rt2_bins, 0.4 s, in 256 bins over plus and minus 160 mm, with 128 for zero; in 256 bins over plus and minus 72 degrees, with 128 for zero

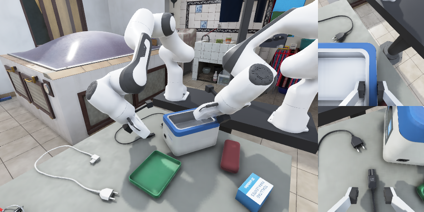R 634 -204 55, -55 32 -77, 50 87 1, 44. L 484 36 119, -35 -49 -80, -81 58 0, 20. Camera 1096 179 475, -74 -49 -46, -55 84 -1

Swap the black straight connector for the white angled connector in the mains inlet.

0 139 124 137 124 120 155 113 128 128 128 128 128 128 254
